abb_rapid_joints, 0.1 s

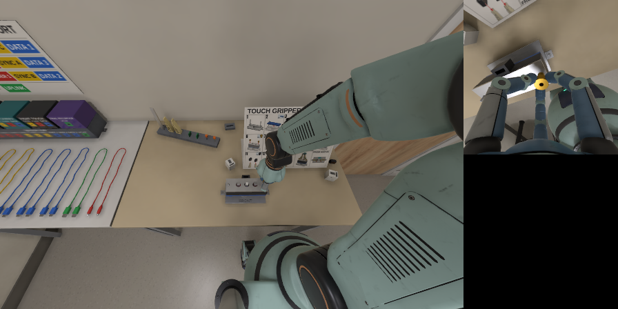R joints -15 7 143 -2 26 161, 272 77 129, -1 0 -100, -80 -59 1, 17, tips 0 -16 145, 15 8 146, -14 7 145. Torso joints 318. Base. Head 0 58. Camera 37 211 705, 53 0 -85, 0 -100 0
MoveAbsJ [-15.5,6.9,143.3,-2.5,26.2,161.2], vmax, fine, tool0;
g_MoveTo 16.5;
Set_thumb [0.0,-15.6,144.9];
Set_index [15.1,8.1,145.8];
Set_middle [-14.3,7.4,144.9];
Set_torso [317.8];
Set_base [0.0,0.0,0.0];
Set_head [-0.1,58.0];

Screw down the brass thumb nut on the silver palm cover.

MoveAbsJ [-15.2,6.6,143.4,-2.3,26.5,166.3], vmax, fine, tool0;
g_MoveTo 20.4;
Set_thumb [0.0,11.3,127.9];
Set_index [-20.4,-11.1,116.2];
Set_middle [18.8,-8.5,119.9];
